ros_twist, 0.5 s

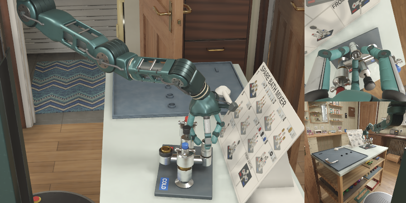R 634 -366 117, 7 -20 -98, -86 -51 4, 36, tips 0 -27 152, 22 13 152, -22 13 152. Base. Camera 468 -1632 956, 0 88 -48, 100 -1 -1

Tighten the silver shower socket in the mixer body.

twist: {linear: {x: 0.000, y: -0.002, z: -0.001}, angular: {x: 0.00, y: 0.00, z: -0.02}}
gripper: {position: 0.028}
thumb: {thumb_x: 0.000, thumb_y: 0.010, thumb_z: 0.000}
index: {index_x: -0.006, index_y: -0.003, index_z: 0.001}
middle: {middle_x: 0.005, middle_y: -0.004, middle_z: 0.002}
cmd_vel: {linear: {x: 0.000, y: 0.000}, angular: {z: 0.000}}
